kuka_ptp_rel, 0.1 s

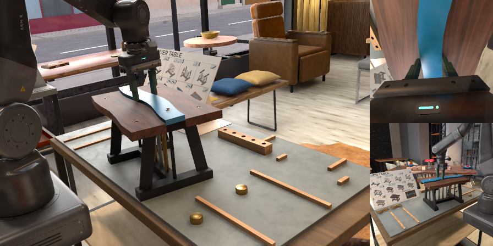R joints -19 20 101 -1 57 -69, 456 67 243, 4 0 -100, -100 1 -4, 51. Torso joints 492. Base. Camera -71 -845 532, 55 76 -35, 79 -61 -8

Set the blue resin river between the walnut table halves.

PTP_REL {A1 0.24, A2 0.54, A3 -0.31, A4 0.33, A5 0.27, A6 -0.38}
GRIP(41.0)
